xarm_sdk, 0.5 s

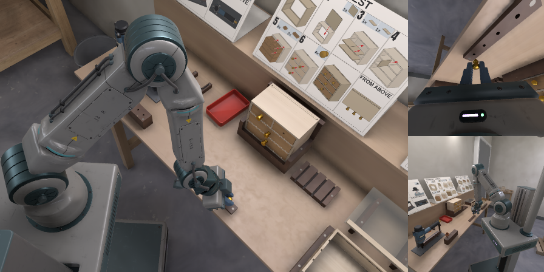R 131 -440 52, 2 -51 -86, 100 0 3, 15. Base. Camera -240 -341 1030, 51 -2 -86, 4 -100 4
arm.set_servo_cartesian([131.2, -439.8, 51.7, 178.2, 30.5, 89.2])
arm.set_gripper_position(113)
base.move(0.0, 0.0, 0.0)

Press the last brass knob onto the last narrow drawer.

arm.set_servo_cartesian([162.1, -467.1, 108.0, 144.0, 23.0, 45.0])
arm.set_gripper_position(67)
base.move(0.0, -0.1, 0.0)
